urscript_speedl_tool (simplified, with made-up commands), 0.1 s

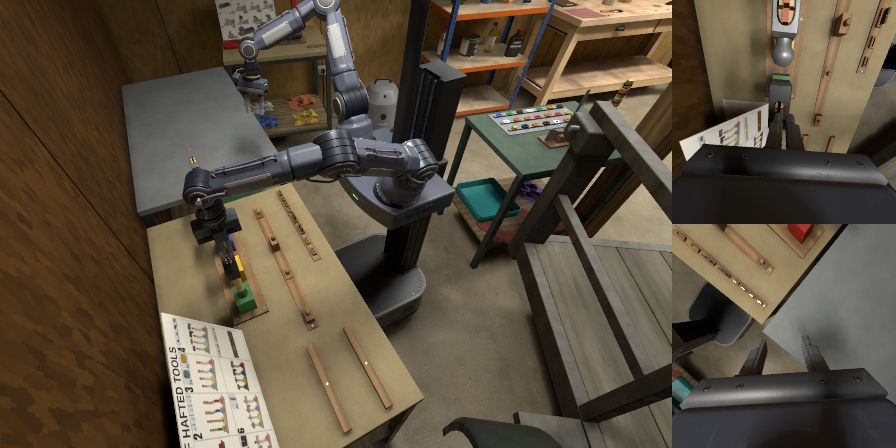R -328 666 1210, -6 98 -17, -95 0 31, 49. L -306 713 550, 1 100 1, 90 -1 44, 5. Base. Camera 1746, 0 74 67, 100 1 0

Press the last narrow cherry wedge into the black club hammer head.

right: speedl(in_tool([0.000, 0.000, 0.000, 0.00, 0.00, 0.00]), a=5)
right: rq_move(142)
left: speedl(in_tool([-0.001, -0.013, 0.035, 0.00, 0.00, 0.00]), a=5)
left: rq_move(255)
set_base([0.000, 0.000, 0.00])
